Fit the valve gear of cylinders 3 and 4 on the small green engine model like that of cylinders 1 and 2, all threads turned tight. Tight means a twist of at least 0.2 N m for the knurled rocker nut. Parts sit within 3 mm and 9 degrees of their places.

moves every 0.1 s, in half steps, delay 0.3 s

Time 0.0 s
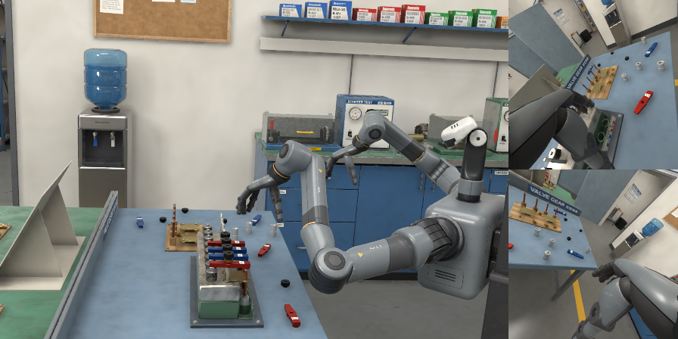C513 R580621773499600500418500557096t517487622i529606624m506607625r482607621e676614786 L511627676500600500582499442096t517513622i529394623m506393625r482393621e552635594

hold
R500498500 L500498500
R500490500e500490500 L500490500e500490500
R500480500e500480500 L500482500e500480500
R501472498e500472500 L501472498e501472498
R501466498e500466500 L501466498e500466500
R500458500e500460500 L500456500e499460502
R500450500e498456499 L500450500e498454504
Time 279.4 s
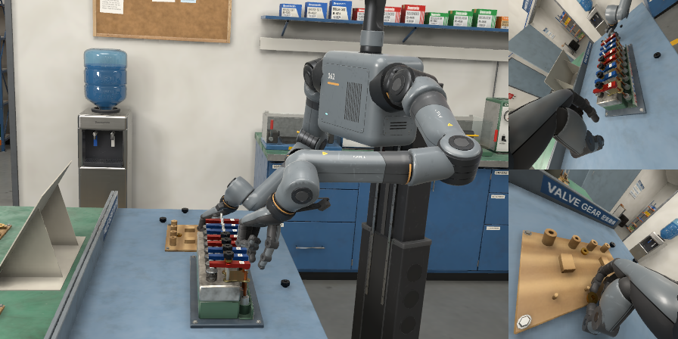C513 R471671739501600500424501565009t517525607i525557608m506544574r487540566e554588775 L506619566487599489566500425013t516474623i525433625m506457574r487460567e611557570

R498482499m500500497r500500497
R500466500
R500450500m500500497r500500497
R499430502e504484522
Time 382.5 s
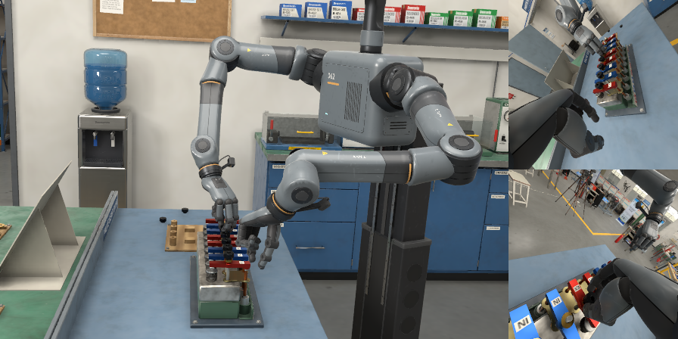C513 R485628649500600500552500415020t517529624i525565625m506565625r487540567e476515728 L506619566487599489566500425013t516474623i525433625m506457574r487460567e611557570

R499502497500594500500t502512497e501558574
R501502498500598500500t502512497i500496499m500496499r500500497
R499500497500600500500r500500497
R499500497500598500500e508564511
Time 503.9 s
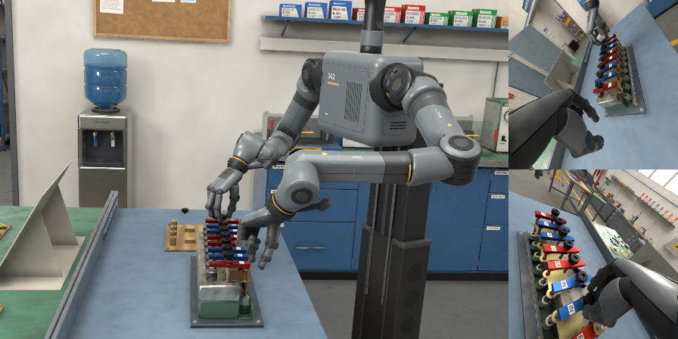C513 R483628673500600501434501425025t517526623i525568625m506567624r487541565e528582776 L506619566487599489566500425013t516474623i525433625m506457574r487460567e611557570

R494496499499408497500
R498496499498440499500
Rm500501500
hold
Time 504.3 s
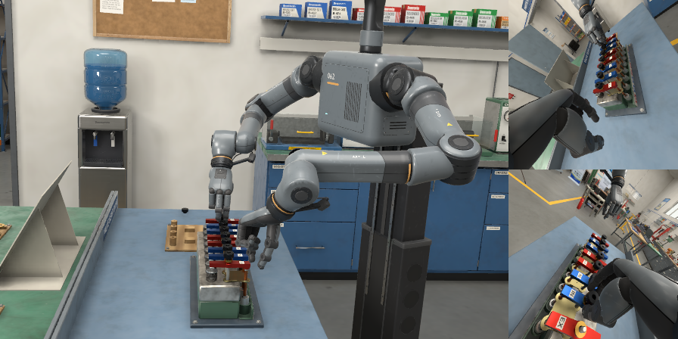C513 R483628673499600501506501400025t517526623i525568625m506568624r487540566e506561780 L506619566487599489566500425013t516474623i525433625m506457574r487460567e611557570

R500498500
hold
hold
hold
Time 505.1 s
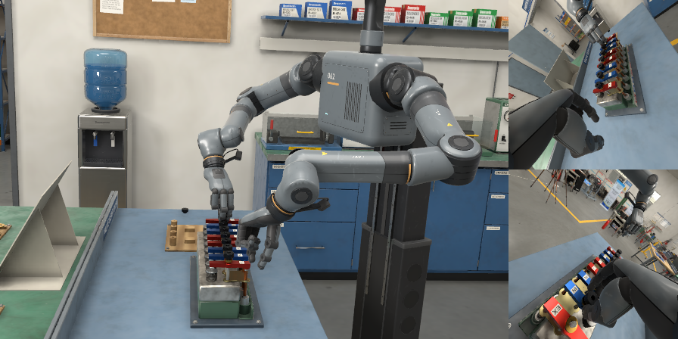C513 R483627673500600500532500405026t517526623i525568625m506568624r487540566e500557777 L506619566487599489566500425013t516474623i525433625m506457574r487460567e611557570

hold
Rt500505500i499494500m500496500
R500500500500502500500
R502500501500506500500m500496500
R502500501500516500500t500501500i500497499m500501500
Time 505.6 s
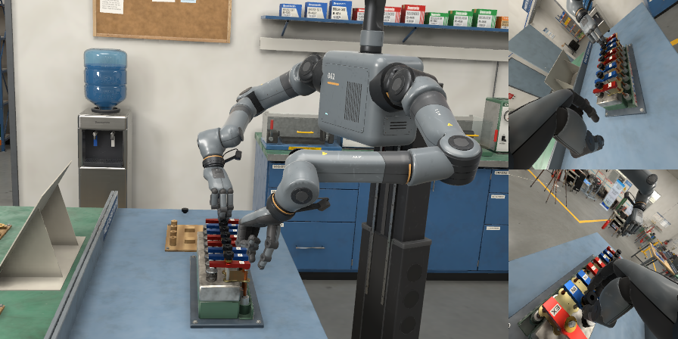C513 R482627673500600500532500405025t517526623i525568625m506568624r487540566e500557777 L506619566487599489566500425013t516474623i525433625m506457574r487460567e611557570

R499502502500546500500t501505499i500496499m500499500r500500499
R502502501500578500500t501509497i500494498m500497499r500500497e559544530
R503500499500594500500t501512497i499493498m500495498
R503500499499598502500t502510497r500500497
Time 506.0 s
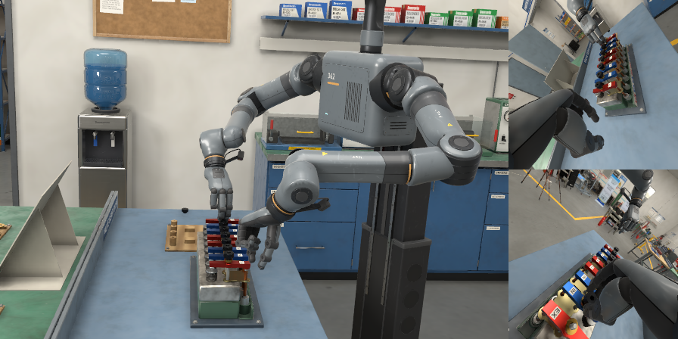C513 R482627673500600501521501402020t517529624i525564625m506565624r487540566e501557777 L506619566487599489566500425013t516474623i525433625m506457574r487460567e611557570

R501500498499598502500t503511497i499492498m500496498r500500497
R501500498499600502500
R501500498501600503500m500496499r500500497
R499500497501598503500
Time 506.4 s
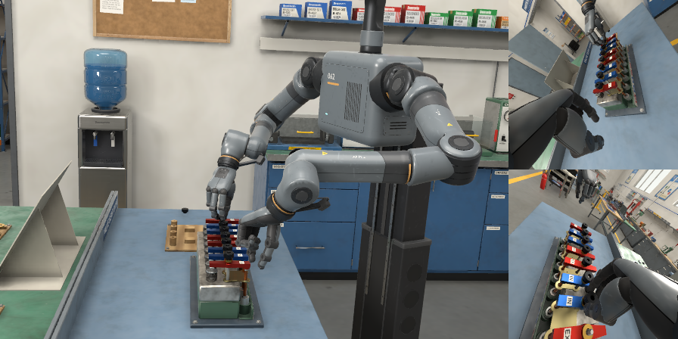C513 R483627673501600501454501411017t516530623i525564625m506564624r487540563e516571781 L506619566487599489566500425013t516474623i525433625m506457574r487460567e611557570

R499500497502600501500r500501497
R499500497502600501500
R499502497502598501500e537538391
R499500497502598501500r500501498
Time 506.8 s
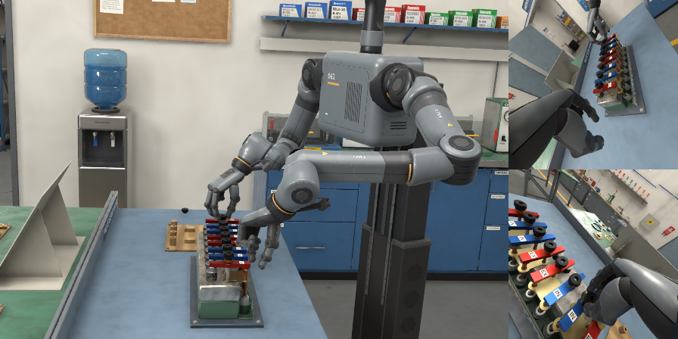C513 R482627672500600500406500466017t517530623i525564625m506563624r487540560e535589768 L506619566487599489566500425013t516474623i525433625m506457574r487460567e611557570

R499500497500598500500
R499500497500590500500e515506394
R499500497502558501500
hold
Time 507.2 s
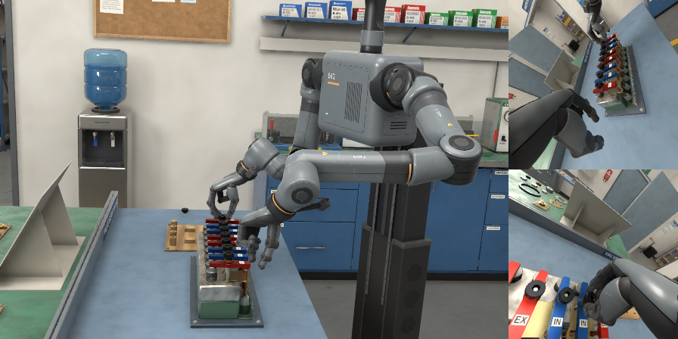C513 R482627672500600500408500538017t516530623i525563625m506563624r487542557e544598745 L506619566487599489566500425013t516474623i525433625m506457574r487460567e611557570

hold
hold
R499500497501498498500t502506499i500496499m500498499
Rt499500500i500499500m500500501
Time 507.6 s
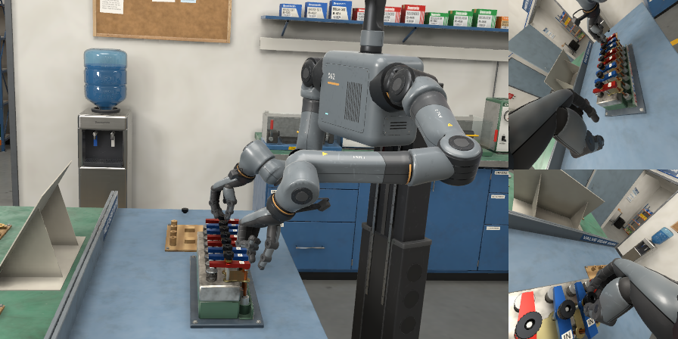C513 R482627672500600500426500568017t516530623i525563625m506563624r487542556e546599731 L506619566487599489566500425013t516474623i525433625m506457574r487460567e611557570

R498500499500496500500t500499500i500501500m500501500
R500500500500486500500t500498500i500502500m500502500
R500500500500454500500t501498500i500502500m500502500
R502500501501422498500i500502500m500503500
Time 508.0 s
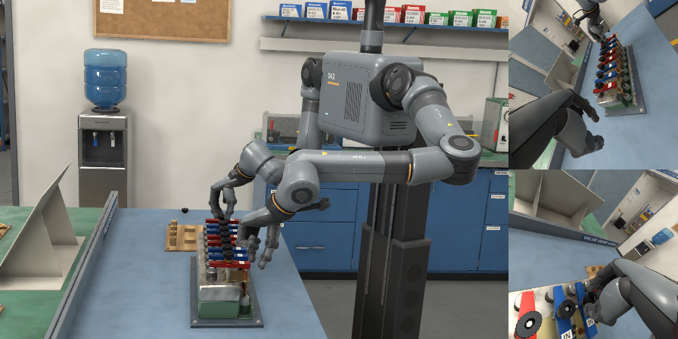C513 R482627672500600500426500567019t515529623i525564625m506564625r487542556e546599730 L506619566487599489566500425013t516474623i525433625m506457574r487460567e611557570

R501500503501406498500i500502500e474486610
R501500503498402499500i500502500r500500501
R503500504498400499500i500502500r500499504
R502500501498402499500r500499505e454452605
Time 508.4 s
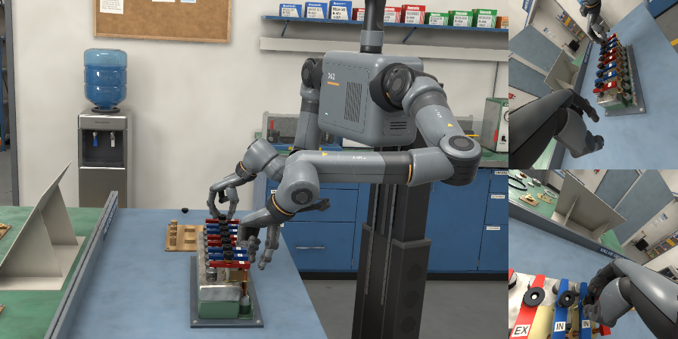C513 R482627672500600501405500531023t516526623i525566625m506566625r487542556e544599741 L506619566487599489566500425013t516474623i525433625m506457574r487460567e611557570

R500500500498402499500r500498506
R499500502500402500500r500499505
R499498502500402500500r500499505
R496498503499402497500m500501500r500500503
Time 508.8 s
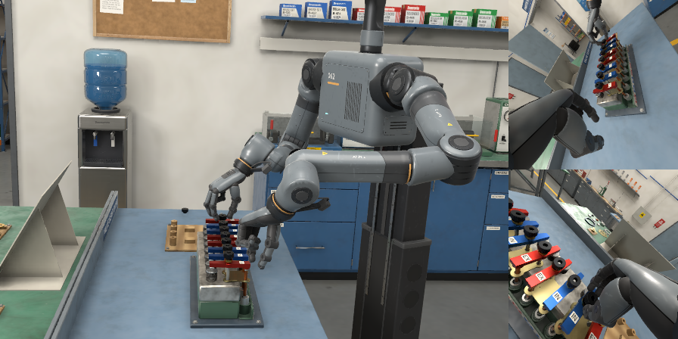C513 R483627672500600501409500458025t516526623i525568625m506567624r487541561e536591765 L506619566487599489566500425013t516474623i525433625m506457574r487460567e611557570

R496498503499402497500
R496498503499402497500
R496498500499402497500r500500501
R494498499499408497500e424438469
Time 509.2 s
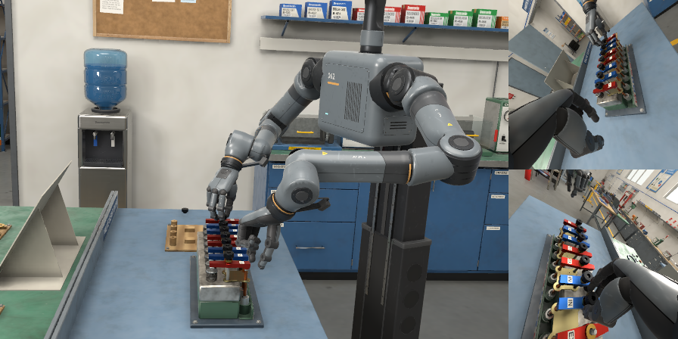C513 R483628673500600501462501408025t516526623i525568625m506568624r487540566e520575779 L506619566487599489566500425013t516474623i525433625m506457574r487460567e611557570

R496496498498442499500
hold
hold
hold
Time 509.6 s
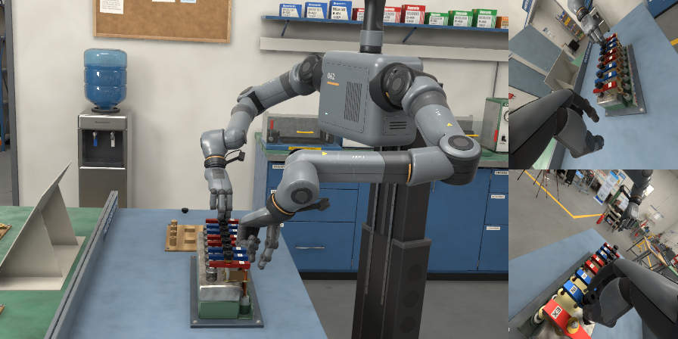C513 R482628673499600501529501404025t516526623i525568625m506567624r487540567e500557778 L506619566488599489566500425013t516474623i525433625m506457574r487460567e611557570

hold
hold
Rt501505500i499493499m500495500
R500500500500502500500
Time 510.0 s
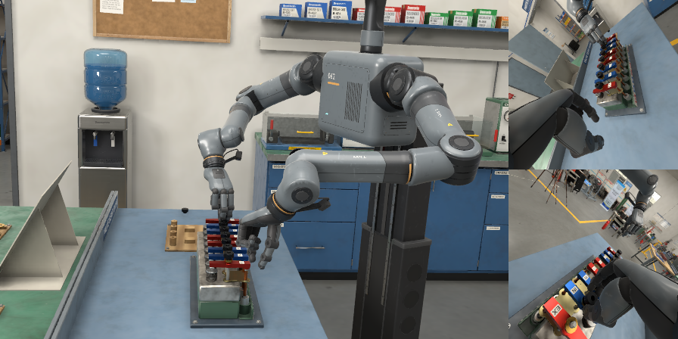C513 R483627673500600500532500405025t516526623i525568625m506568624r487540567e499556776 L506619566487599489566500425013t516474623i525433625m506457574r487460567e611557570

R500498500500506500500m500495500
R499500502500516500500t500501500i500499500m500500499
R501500503500548500500t501506498i500497499m500499499r500500498
R502500501500580500500t501510497i500494498m500497498r500500497
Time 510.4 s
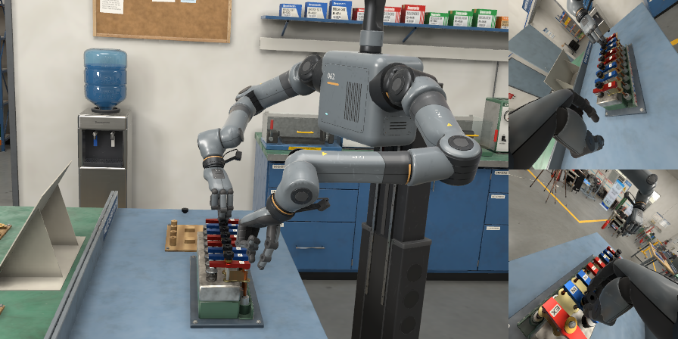C513 R483627673500600500531500405019t517529624i525565625m506564624r487540567e499556776 L506619566488599489566500425013t516474623i525433625m506457574r487460567e611557570

R503500499500594500500t501511497i499493498m500496499e581574521
R503500499499598502500i499493498m500495498r500500497
R501500498499598502500r500500497
R502500496499598502500r500500497
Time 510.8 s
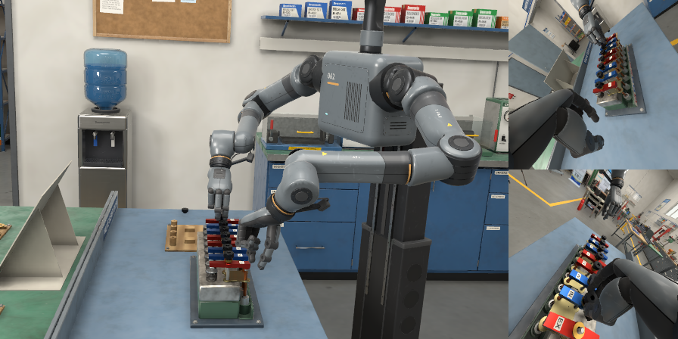C513 R482628673501600501489501401018t516530623i525565625m506564624r487540565e505560780 L506619566488599489566500425013t516474623i525433625m506457574r487460567e611557570

R501500498501600503500t503510497m500496499r500500497 L501500498
R499500497501600503500e568576422
R499500497502598501500r500501497
R499500497500598500500
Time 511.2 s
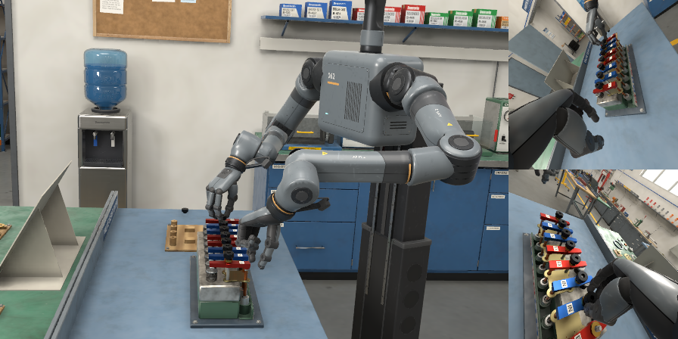C513 R483627672501600500425501434017t516530623i525564625m506563624r487540561e526580777 L506619566487599489566500425013t516474623i525433625m506457574r487460567e611557570

R499500497500598500500
R499500497502598501500r500501498e528530386
R497500496502598501500
R497500496502592501500
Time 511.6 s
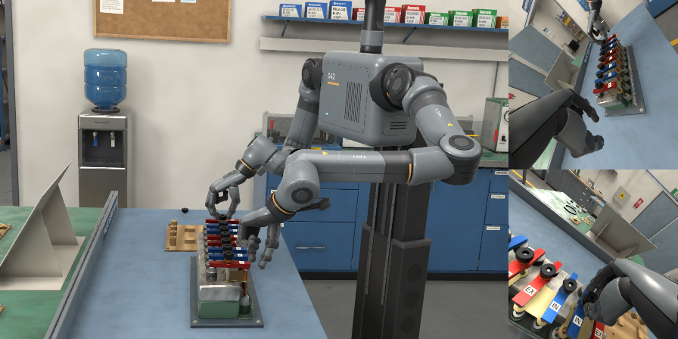C513 R482627672501600499400501502017t516530623i525564625m506563624r487541558e539595758 L506619566487599489566500425013t516474623i525433625m506457574r487460567e611557570

R499500497503556499500
R499500497501520498500
hold
hold
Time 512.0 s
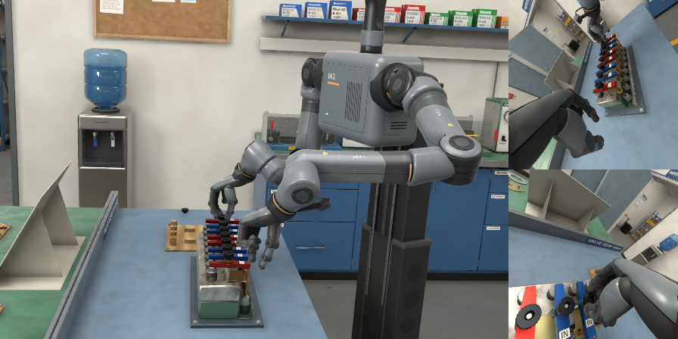C513 R482627672500600500424500565017t516530623i525564624m506563624r487542556e545599734 L506619566487599489566500425013t516474623i525433625m506457574r487460567e611557570

Rt501506499i500497499m500498499
R499500497500496500500t499500500i500499500m500501500
R499500497500494500500t500499500i500501500
R501500498500488500500t500498500i500502500m500502500
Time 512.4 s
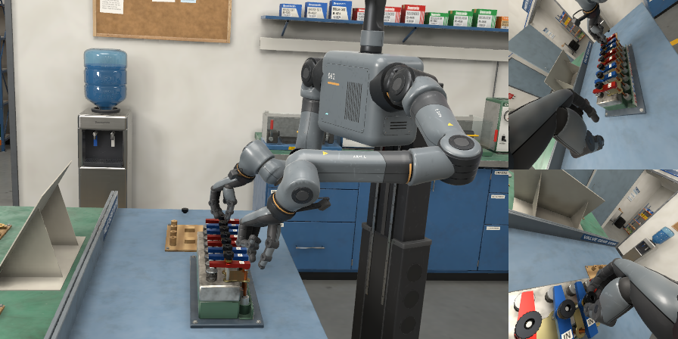C513 R482627672500600500426500567017t516530623i525564624m506563624r487542556e545599731 L506619566487599489566500425013t516474623i525433625m506457574r487460567e611557570

R500500500501456498500i500502500m500502500e486500551
R500500500501420498500
R501500503500404500500
R503500504500402500500e469472616
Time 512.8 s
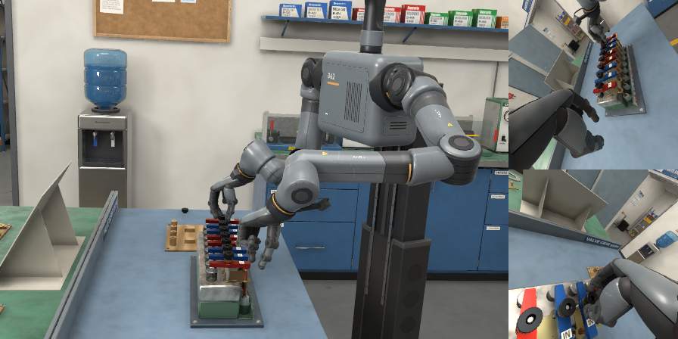C513 R482627672500600500420500561021t516528623i525566625m506565624r487542556e545599732 L506619566487599489566500425013t516474623i525433625m506457574r487460567e611557570

R503500504500402500500
R501500503498402499500
R499500502498402499500i500501500r500500501e445438596
R499498502498400499500t501500500m500501500r500499503
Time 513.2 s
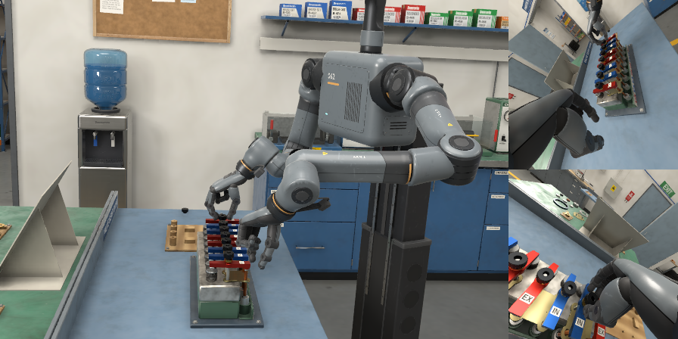C513 R482627672500600501400500494023t516527623i525566625m506566624r487542556e539596754 L506619566487599489566500425013t516474623i525433625m506457574r487460567e611557570

R497498501498402499500t501499500i500501500r500499505
R497498501499402497500r500499505
R499498502501402498500m500501500r500499506
R496498503498402499500r500499505
